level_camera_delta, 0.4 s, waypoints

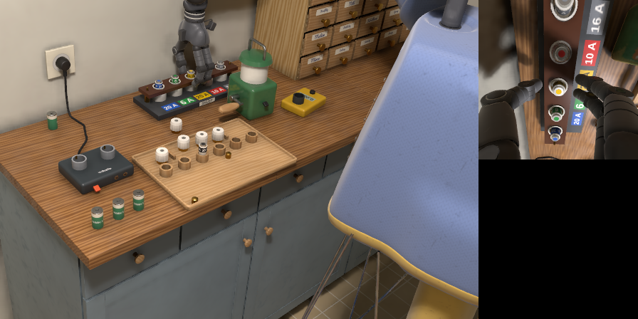R -64 889 1711, -1 100 0, 67 0 -75, 60, tips 0 -41 176, 15 41 178, -15 41 178. Camera 1817, 5 57 82, 100 -9 0

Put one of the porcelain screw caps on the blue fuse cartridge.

R500488500500500500502t500499500i500501500m500501500
